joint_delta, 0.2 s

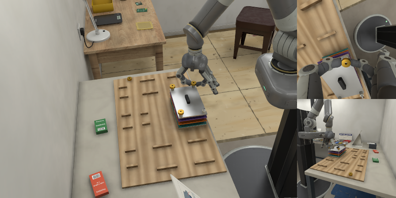R joints -33 27 -51 134 28 40 137, 426 -82 100, 0 1 -100, -96 27 0, 20, tips 0 -24 157, 30 103 174, 0 19 160, -30 104 172. Torso joints 813. Base. Camera 560 1025 966, 6 -76 -65, -100 -2 -7

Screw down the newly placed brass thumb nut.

R482510481500510505552499t500499500i500501500r500502500 B500500500
